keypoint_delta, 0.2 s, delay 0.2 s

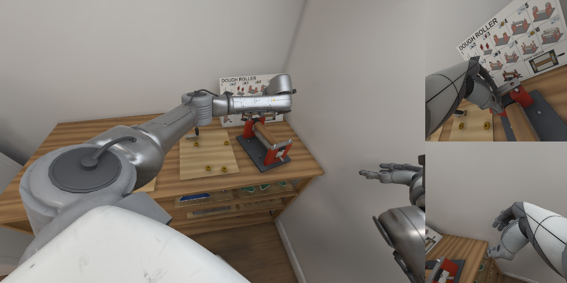R 463 382 239, -11 70 70, 99 1 15, 50, tips 13 18 134, 25 84 135, 6 84 136, -11 84 132. L 235 502 674, -1 100 0, 38 0 -92, 4, tips 18 -38 122, 18 -68 123, 7 -48 68, -11 -47 60. Base. Head 36 47. Camera 689, 0 73 68, 100 0 0

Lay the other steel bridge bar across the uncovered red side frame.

R497499500505499501496499500t500500500i500500500m500500500r500500500 L499504500499500505503500497t504469483i507531480m500500500r500500500 B500500500 E499500
